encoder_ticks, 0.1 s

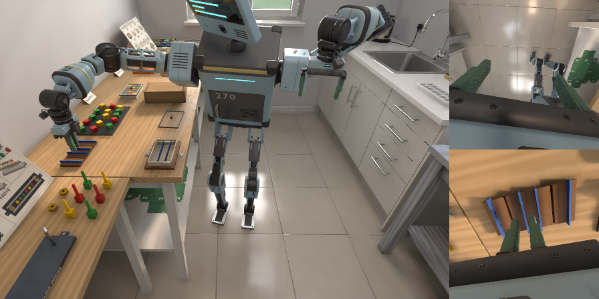R joints -29 113 40 70 -72 77 -106, 497 -607 55, -1 -1 -100, -98 -19 2, 17. L joints 30 129 27 122 -43 90 -140, 332 320 299, 0 0 -100, 0 -100 0, 110. Torso joints 395. Base. Camera 1206 154 675, -78 -15 -60, -19 98 1
1713,3333,2499,2845,1227,2924,848,17,2389,3513,2350,3432,1561,3070,459,110,395,0,0,2048

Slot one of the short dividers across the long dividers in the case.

1710,3333,2499,2846,1227,2921,846,17,2389,3513,2350,3432,1561,3070,458,110,395,0,0,2048
